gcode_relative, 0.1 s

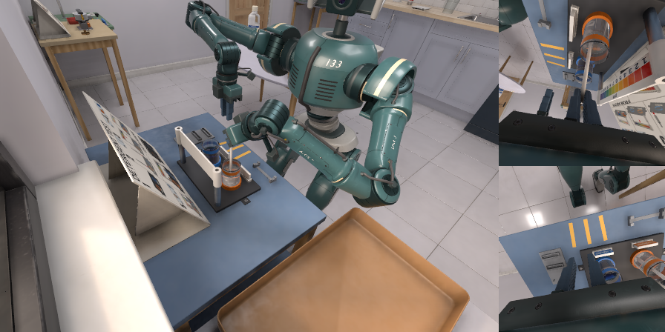R 336 -174 146, 0 0 -100, 9 100 0, 22. L 445 -15 178, -6 -71 -70, 100 -8 0, 7. Base. Camera 818 429 599, -53 -52 -67, -74 67 7

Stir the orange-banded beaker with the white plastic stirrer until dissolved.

T2 G91 G1 X3.4 Y12.5 Z-0.1 A0.0 B0.0 C0.0 S0.0
